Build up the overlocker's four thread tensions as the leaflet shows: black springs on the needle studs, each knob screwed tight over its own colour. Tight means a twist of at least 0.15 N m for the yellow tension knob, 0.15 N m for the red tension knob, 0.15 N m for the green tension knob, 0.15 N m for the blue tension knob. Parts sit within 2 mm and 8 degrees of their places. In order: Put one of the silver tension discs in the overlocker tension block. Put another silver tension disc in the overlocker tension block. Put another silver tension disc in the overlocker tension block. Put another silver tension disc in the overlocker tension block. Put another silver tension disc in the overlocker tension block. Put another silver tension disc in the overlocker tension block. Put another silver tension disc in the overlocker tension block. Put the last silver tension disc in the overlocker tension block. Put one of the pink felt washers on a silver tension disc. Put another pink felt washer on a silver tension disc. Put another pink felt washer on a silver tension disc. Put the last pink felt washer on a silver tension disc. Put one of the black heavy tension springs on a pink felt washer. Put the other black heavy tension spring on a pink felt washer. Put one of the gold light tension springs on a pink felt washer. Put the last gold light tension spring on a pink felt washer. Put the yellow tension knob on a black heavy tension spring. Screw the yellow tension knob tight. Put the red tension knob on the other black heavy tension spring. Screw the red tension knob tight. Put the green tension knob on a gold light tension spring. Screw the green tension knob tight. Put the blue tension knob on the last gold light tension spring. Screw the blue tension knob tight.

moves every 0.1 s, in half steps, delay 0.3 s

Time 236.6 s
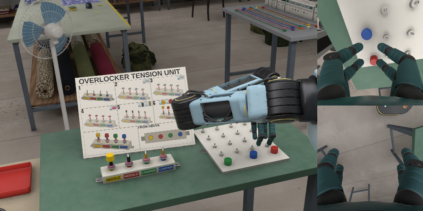C525 R708626538500600500400500502112t519434631i519566631m481566631r481434631e747571472 L586678545499600499487501599025t519521631i519479631m481479631r481521631e520630507

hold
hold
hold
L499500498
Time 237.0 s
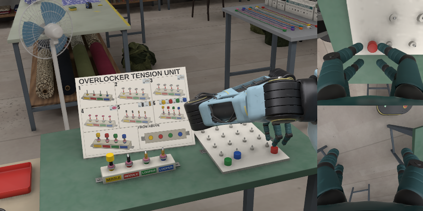C525 R708626538500600500400500502112t519434631i519566631m481566631r481434631e747571472 L594679546499600500474500597025t519521631i519479631m481479631r481521631e526634512

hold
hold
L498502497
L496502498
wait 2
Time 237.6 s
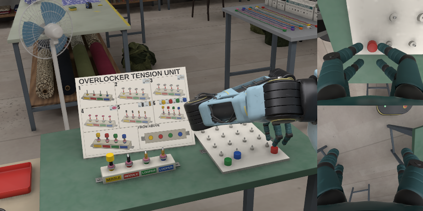C525 R708626538500600500400500502112t519434631i519566631m481566631r481434631e747571472 L594679546500600500474500597025t519521631i519479631m481479631r481521631e526634512

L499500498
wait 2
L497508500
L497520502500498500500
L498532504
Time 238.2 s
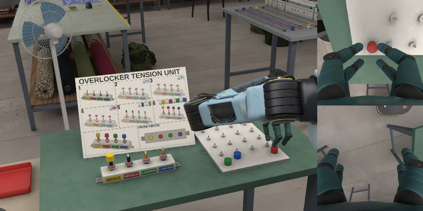C525 R708626538500600500400500502112t519434631i519566631m481566631r481434631e747571472 L593680546500600500475500597025t519521631i519479631m481479631r481521631e526634512

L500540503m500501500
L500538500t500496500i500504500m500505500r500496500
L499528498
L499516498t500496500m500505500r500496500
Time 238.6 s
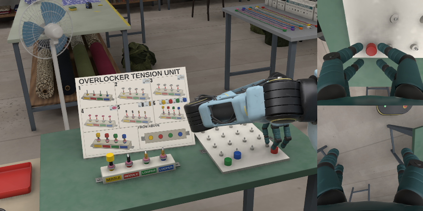C525 R708626538500600500400500502112t519434631i519566631m481566631r481434631e747571472 L593685547500600500474500596025t519521631i519479631m481479631r481521631e526635511

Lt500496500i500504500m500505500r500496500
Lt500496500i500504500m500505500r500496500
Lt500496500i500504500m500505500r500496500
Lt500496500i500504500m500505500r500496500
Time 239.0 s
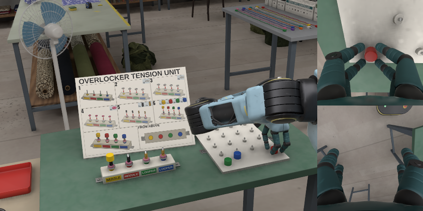C525 R708626538500600500400500502112t519434631i519566631m481566631r481434631e747571472 L593689547500600500474500596017t519516631i519483631m481485631r481517631e526636511

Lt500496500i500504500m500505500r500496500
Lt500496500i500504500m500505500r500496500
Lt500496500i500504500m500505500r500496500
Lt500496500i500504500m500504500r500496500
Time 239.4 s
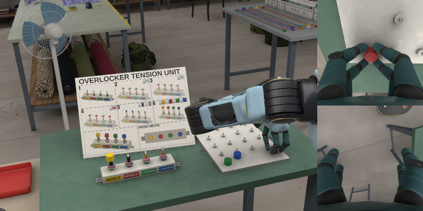C525 R708626538500600500400500502112t519434631i519566631m481566631r481434631e747571472 L593689547500600500474500596006t519511631i519489631m481491631r481512631e526636511

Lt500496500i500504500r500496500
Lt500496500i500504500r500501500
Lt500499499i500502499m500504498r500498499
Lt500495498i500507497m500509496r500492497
